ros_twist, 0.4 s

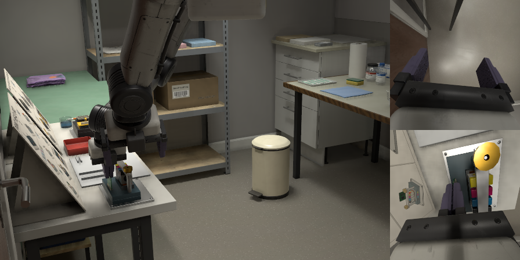R 344 17 78, 13 -29 -95, -90 -43 0, 1. L 181 395 274, 12 -54 -83, -96 -29 5, 94. Base. Camera -18 1306 601, 8 -95 -30, -100 -7 -4

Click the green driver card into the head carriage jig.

right_twist: {linear: {x: 0.000, y: 0.000, z: 0.000}, angular: {x: 0.00, y: 0.00, z: 0.00}}
right_gripper: {position: 0.016}
left_twist: {linear: {x: 0.000, y: 0.000, z: 0.000}, angular: {x: 0.00, y: 0.00, z: 0.00}}
left_gripper: {position: 0.094}
cmd_vel: {linear: {x: 0.000, y: 0.000}, angular: {z: 0.000}}
